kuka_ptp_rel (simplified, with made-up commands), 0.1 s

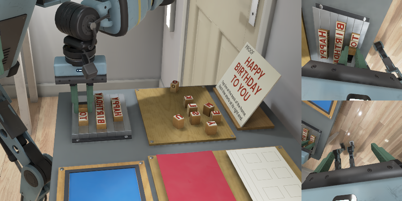R joints 143 49 -87 126 -68 97 -101, 387 -193 194, 0 0 -100, 0 -100 0, 110. L joints 121 24 -94 117 88 -86 49, 405 51 32, 0 0 -100, -70 -72 0, 20. Torso joints 340. Base. Camera 963 -469 493, -50 71 -51, 81 59 4

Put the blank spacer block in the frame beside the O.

L: PTP_REL {A1 -0.26, A2 -0.07, A3 -0.17, A4 -0.28, A5 -0.31, A6 0.15, A7 -0.18}
L: GRIP(0.1)
